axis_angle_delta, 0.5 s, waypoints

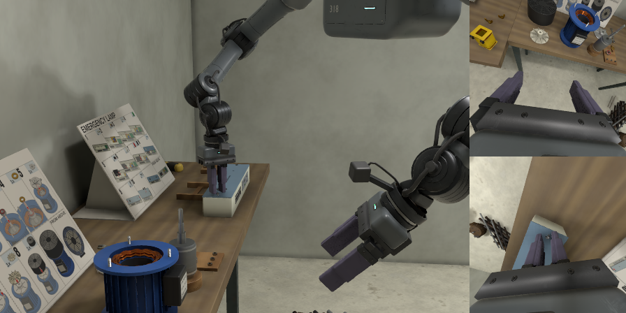R 295 -322 901, 0 0 -100, 100 1 0, 18. L 466 464 1012, 54 -48 -69, -58 -81 11, 94. Base. Camera 974 1170 1383, -43 -87 -23, -90 45 -2

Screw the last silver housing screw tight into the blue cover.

right position: 0.0 0.3 -0.4; gripper: 0.0
left position: 0.0 0.0 0.0
base: 0.0 0.0 0.0
